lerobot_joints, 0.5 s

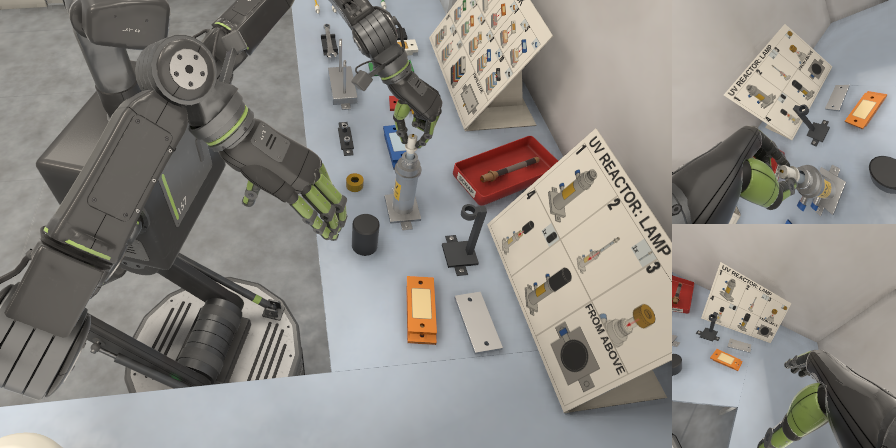R joints 142 46 -84 108 -75 103 -116, 360 -169 416, 0 0 -100, 100 0 0, 96, tips 15 -12 123, 21 106 124, 4 106 125, -13 107 122, -28 104 102. L joints 135 57 -122 116 88 -60 50, 473 222 207, -2 -2 -100, -99 17 1, 6, tips 16 -31 124, 16 -58 125, 7 -45 63, -10 -43 56, -22 -42 51. Torso joints 307. Base. Camera 524 -582 937, -16 60 -78, 97 25 0
{"right_j1.pos": 141.8, "right_j2.pos": 45.8, "right_j3.pos": -83.7, "right_j4.pos": 107.8, "right_j5.pos": -74.6, "right_j6.pos": 102.8, "right_j7.pos": -115.7, "right_grip.pos": 100, "right_thumb_x.pos": 14.9, "right_thumb_y.pos": -12.0, "right_thumb_z.pos": 123.1, "right_index_x.pos": 21.1, "right_index_y.pos": 105.7, "right_index_z.pos": 124.2, "right_middle_x.pos": 3.9, "right_middle_y.pos": 106.3, "right_middle_z.pos": 125.3, "right_ring_x.pos": -12.5, "right_ring_y.pos": 106.7, "right_ring_z.pos": 121.6, "right_little_x.pos": -28.2, "right_little_y.pos": 104.4, "right_little_z.pos": 102.2, "left_j1.pos": 135.3, "left_j2.pos": 57.2, "left_j3.pos": -121.9, "left_j4.pos": 116.1, "left_j5.pos": 88.0, "left_j6.pos": -60.4, "left_j7.pos": 49.9, "left_grip.pos": 6, "left_thumb_x.pos": 15.5, "left_thumb_y.pos": -30.9, "left_thumb_z.pos": 123.8, "left_index_x.pos": 15.8, "left_index_y.pos": -58.2, "left_index_z.pos": 125.0, "left_middle_x.pos": 6.9, "left_middle_y.pos": -44.9, "left_middle_z.pos": 62.9, "left_ring_x.pos": -10.1, "left_ring_y.pos": -43.2, "left_ring_z.pos": 55.7, "left_little_x.pos": -22.1, "left_little_y.pos": -42.1, "left_little_z.pos": 50.6, "t1.pos": 306.7, "forward.pos": 0.0, "left.pos": 0.0, "turn_left.pos": 0.0}

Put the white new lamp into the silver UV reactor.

{"right_j1.pos": 141.8, "right_j2.pos": 45.7, "right_j3.pos": -83.7, "right_j4.pos": 107.7, "right_j5.pos": -74.6, "right_j6.pos": 102.8, "right_j7.pos": -115.8, "right_grip.pos": 100, "right_thumb_x.pos": 14.9, "right_thumb_y.pos": -12.0, "right_thumb_z.pos": 123.1, "right_index_x.pos": 21.1, "right_index_y.pos": 105.6, "right_index_z.pos": 124.3, "right_middle_x.pos": 3.9, "right_middle_y.pos": 106.3, "right_middle_z.pos": 125.3, "right_ring_x.pos": -12.6, "right_ring_y.pos": 106.7, "right_ring_z.pos": 121.6, "right_little_x.pos": -28.2, "right_little_y.pos": 104.3, "right_little_z.pos": 102.2, "left_j1.pos": 133.9, "left_j2.pos": 57.3, "left_j3.pos": -125.1, "left_j4.pos": 118.0, "left_j5.pos": 83.8, "left_j6.pos": -57.2, "left_j7.pos": 53.3, "left_grip.pos": 0, "left_thumb_x.pos": 16.7, "left_thumb_y.pos": -31.3, "left_thumb_z.pos": 123.6, "left_index_x.pos": 15.8, "left_index_y.pos": -57.4, "left_index_z.pos": 125.0, "left_middle_x.pos": 6.9, "left_middle_y.pos": -44.8, "left_middle_z.pos": 62.7, "left_ring_x.pos": -10.2, "left_ring_y.pos": -43.4, "left_ring_z.pos": 55.5, "left_little_x.pos": -21.4, "left_little_y.pos": -41.3, "left_little_z.pos": 51.2, "t1.pos": 306.5, "forward.pos": 0.0, "left.pos": 0.0, "turn_left.pos": 0.0}
